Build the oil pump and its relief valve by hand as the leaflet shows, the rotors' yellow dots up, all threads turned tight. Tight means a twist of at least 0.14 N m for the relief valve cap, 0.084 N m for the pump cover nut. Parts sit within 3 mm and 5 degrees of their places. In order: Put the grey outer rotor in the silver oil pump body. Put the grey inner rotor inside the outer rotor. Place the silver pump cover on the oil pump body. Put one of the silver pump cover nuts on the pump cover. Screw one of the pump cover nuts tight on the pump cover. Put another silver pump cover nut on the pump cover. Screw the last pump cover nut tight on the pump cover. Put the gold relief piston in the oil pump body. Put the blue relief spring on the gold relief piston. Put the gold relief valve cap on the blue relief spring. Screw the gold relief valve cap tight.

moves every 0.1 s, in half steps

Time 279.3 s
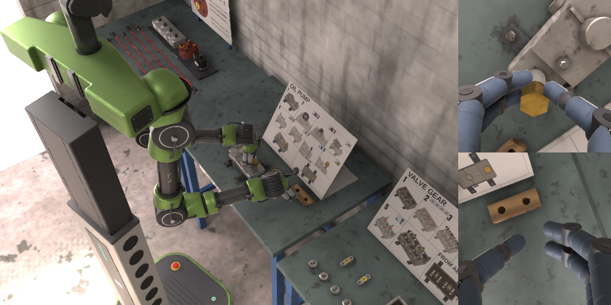C548 R527883542542588522532508405018t500482645i512517647m488517646e426833493 L491895592497600500543502590015t500518644i512490644m488482646e402824572

L516494490498646493500i500502499
L520494486498640493500
L512494486500604494500
L507494485498564493500
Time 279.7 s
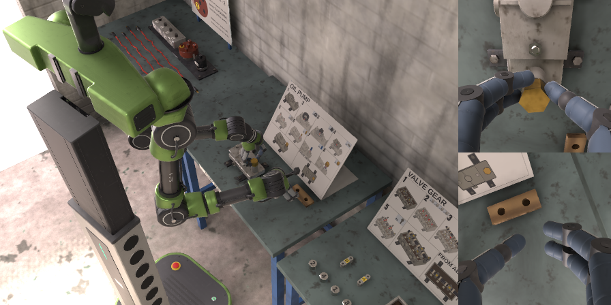C548 R528883542542588521532508405018t500482645i512517647m488517646e426833493 L493895593498600501590502543016t500518645i512491643m488480646e393828574

hold
L504494480497512495500
L505494478
hold
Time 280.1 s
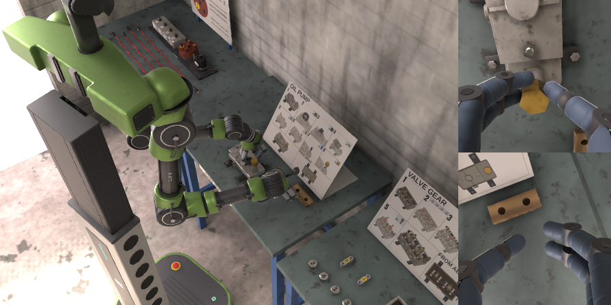C548 R528883542542588521531508405018t500482645i512517647m488517646e426833492 L493895593499600502593500536015t500518645i512491643m488481646e392829575

Lt500491497m500507498
Lt500497499m500503499
L505492478496500499500t500501500i500499500m500499500
L505494478496498499500t500502500i500498500m500498500
